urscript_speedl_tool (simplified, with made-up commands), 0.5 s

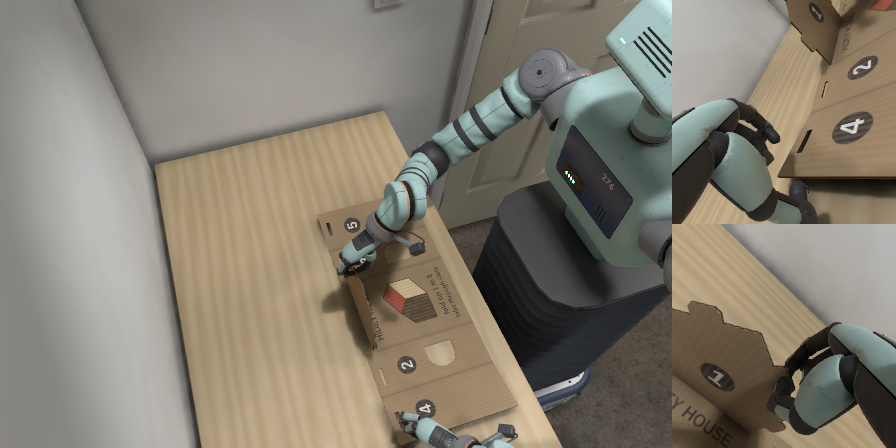R 37 958 530, 2 100 -9, -96 0 -29, 0, tips 15 37 87, 16 49 90, 5 38 53. L 147 1041 233, -21 97 14, 81 26 -52, 28, tips 13 -11 91, 13 -68 91, 5 -36 62. Base. Camera 1080, 0 83 56, 100 1 0

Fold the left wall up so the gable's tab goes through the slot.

right: speedl(in_tool([0.000, 0.000, 0.000, 0.00, 0.00, 0.00]), a=5)
right: rq_move(255)
right: set_thumb([0.000, 0.000, 0.000])
right: set_index([0.000, 0.000, 0.000])
right: set_middle([0.000, 0.000, 0.000])
left: speedl(in_tool([0.036, -0.044, 0.022, 0.04, 0.00, 0.00]), a=5)
left: rq_move(164)
left: set_thumb([0.000, 0.000, 0.000])
left: set_index([0.000, 0.000, 0.000])
left: set_middle([0.000, 0.000, 0.000])
set_base([0.000, 0.000, 0.000])
